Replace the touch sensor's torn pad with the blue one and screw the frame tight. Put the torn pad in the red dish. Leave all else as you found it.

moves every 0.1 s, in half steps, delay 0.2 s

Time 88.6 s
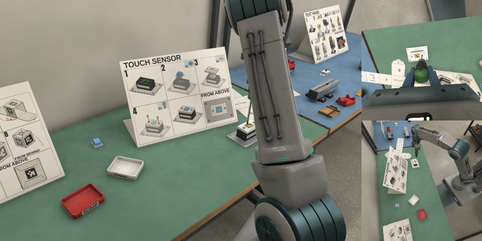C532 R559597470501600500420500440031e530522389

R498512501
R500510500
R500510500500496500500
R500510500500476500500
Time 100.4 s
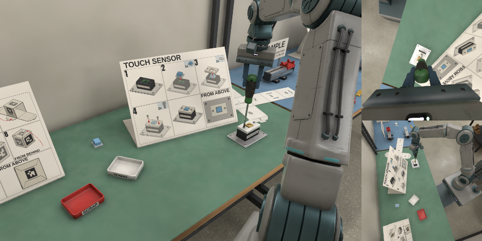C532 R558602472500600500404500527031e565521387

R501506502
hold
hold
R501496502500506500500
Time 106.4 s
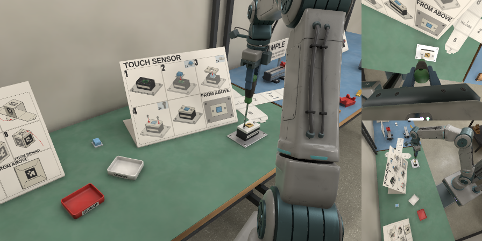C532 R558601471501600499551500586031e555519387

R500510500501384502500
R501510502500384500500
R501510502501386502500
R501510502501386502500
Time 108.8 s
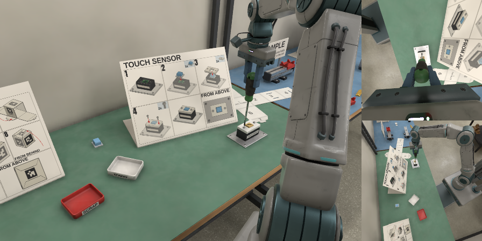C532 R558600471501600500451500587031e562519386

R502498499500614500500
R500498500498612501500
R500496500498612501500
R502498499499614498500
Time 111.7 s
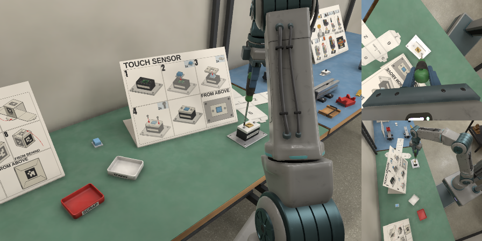C532 R558600471499600500500500400031e541519387

R500508500501478502500
R500508500501452502500
R498508501501420502500
R498508501500398500500
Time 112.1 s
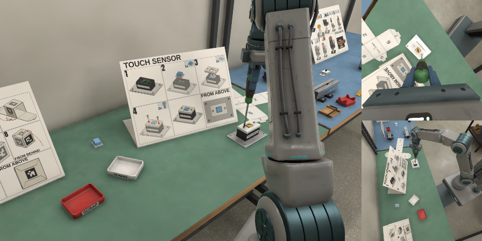C532 R558601471500600501506501400031e541519388

R498508501500388500500
R500508500501386502500
R500508500501386502500
R500508500501386502500e531500500
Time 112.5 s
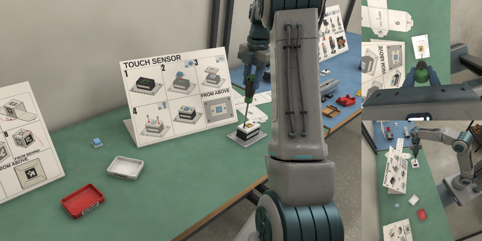C532 R558601471500600500565500424031e545519388

R498508501501386502500
R501508502501386502500
R498508501501386502500
R498508501501386502500
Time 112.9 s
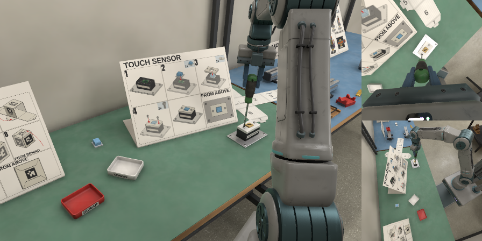C532 R558601471500600499600500494031e550519387

R500508500501386502500
R500508500501386502500
R500508500500386500500
R498508501500384500500
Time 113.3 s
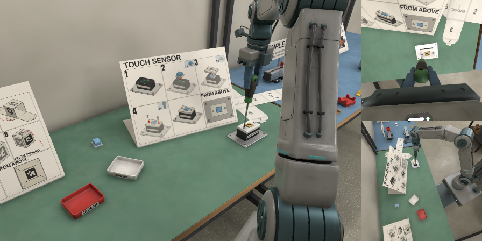C532 R558601471500600499574500567031e554519387

R501508502500384500500
R501508502501386502500
R501508502501386502500
R500508500501386502500e532506499
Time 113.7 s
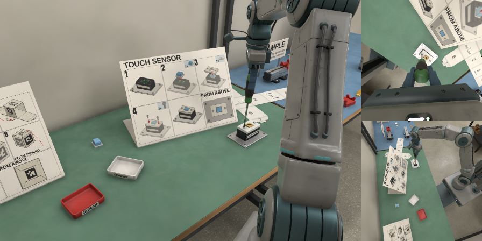C532 R558601471501600499503501600031e558519387

R500508500501386502500
R500508500501386502500
R500508500501390502500
R499508503500396500500
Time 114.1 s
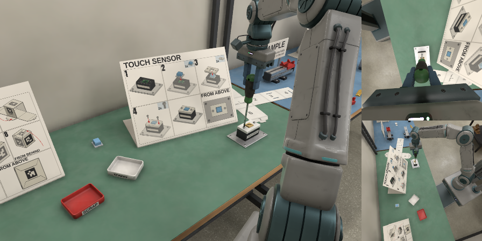C532 R558601471501600500431501572031e564520386

R501508502501420502500
R501508502501446502500
R500508500501472502500
hold
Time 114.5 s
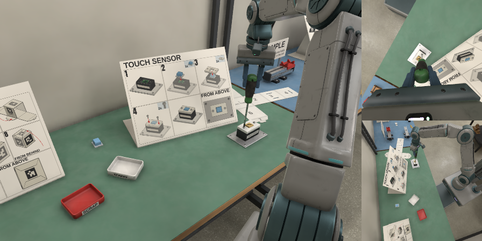C532 R558601471501600500401501511031e568521386

hold
hold
hold
R500498500500506500500
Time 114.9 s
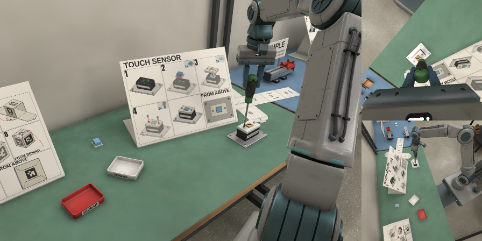C532 R558601471501600501400501499031e569521386

R500490500500516500500
R500488500500536500500
R500492500500554500500
R500496500500580500500
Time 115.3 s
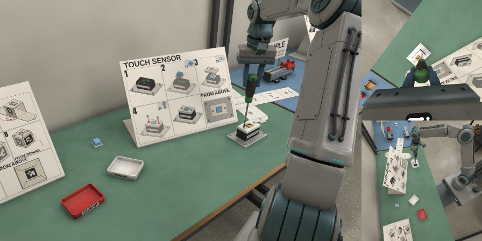C532 R558600471501600501400501506031e568521386

R501498502500600500500
R500496500500610500500
R502498499499612498500
R502498499499614498500
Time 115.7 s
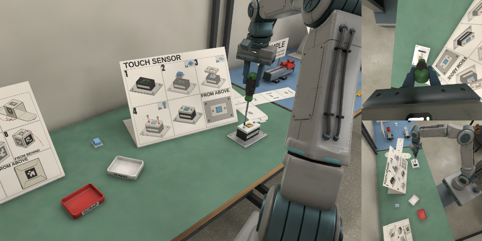C532 R558600471501600501421500561031e565520386

R500498500500614500500
R500498500500614500500
R502498499498614501500
R502498499497614499500e488500503
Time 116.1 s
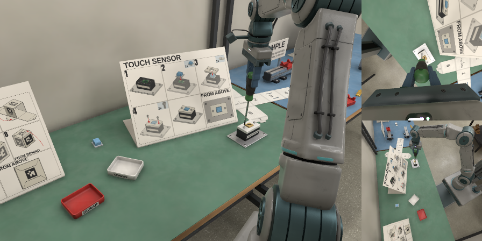C532 R558599471501600500489500599031e560519386

R502498499499612498500
R500498500499612498500
R500498500500614500500
R503498501500614500500
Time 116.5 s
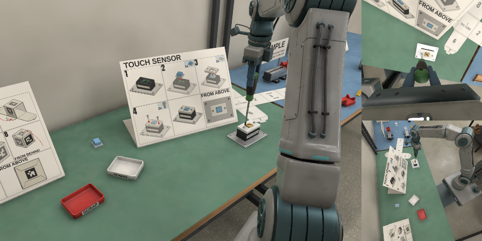C532 R559599471500600499564501577031e556519386

R503498501500614500500
R500498500500614500500
R500498500499614498500
R502498499499612498500
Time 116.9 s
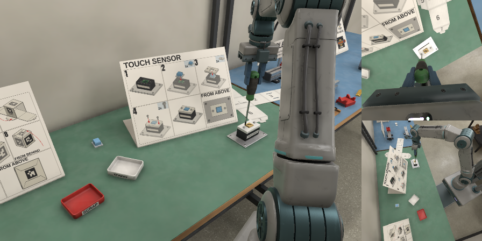C532 R559599471499600499600501507031e552518386

R502498499500612500500
R500498500500614500500
R500496500500614500500
R500498500500610500500
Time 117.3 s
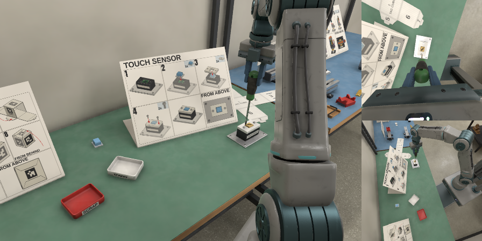C532 R559598471499600500574501433031e547518386

R502498499500602500500
R502498499500580500500
R500500500500554500500
R500500500500526500500
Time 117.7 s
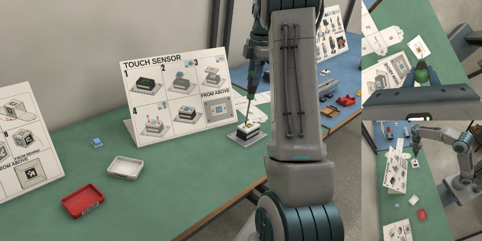C532 R559598471499600501509501400031e543518386

hold
hold
R500498500500500500500
hold
hold
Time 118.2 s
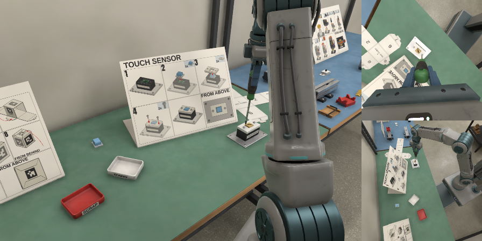C532 R559598471499600501492501400031e542519387

hold
R496506498500490500500
R493514497500482500500
R494516499500486500500
R497514499
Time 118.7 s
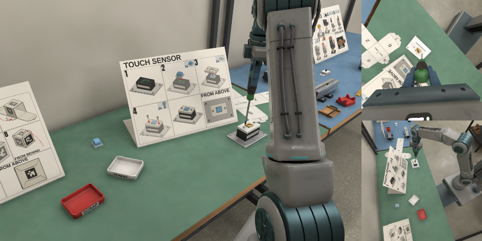C532 R559598471499600501496501400031e542519387

R498512501e507502503
R500512500500496500500
R500508500500476500500
R500508500500450500500
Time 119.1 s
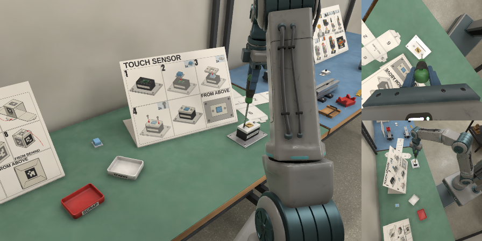C532 R558601471499600501500501400031e542519387

R500508500500420500500
R500508500500398500500
R500508500500386500500
R500508500500384500500
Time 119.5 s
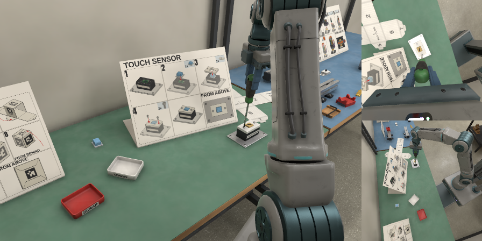C532 R558601471499600501540501409031e544519387

R500508500500384500500
R500508500500384500500
R500508500500384500500
R500508500500384500500
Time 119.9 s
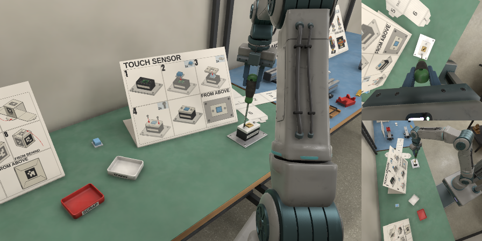C532 R558601471499600500594501466031e549519387

R500508500500384500500
R500508500500384500500
R500508500500384500500e529504501
R500508500500384500500e530504503
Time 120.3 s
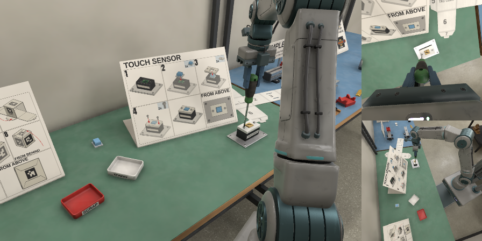C532 R558601471500600500589500545031e553519387

R500508500500384500500
R500508500500384500500
R500508500500384500500
R502508499500384500500
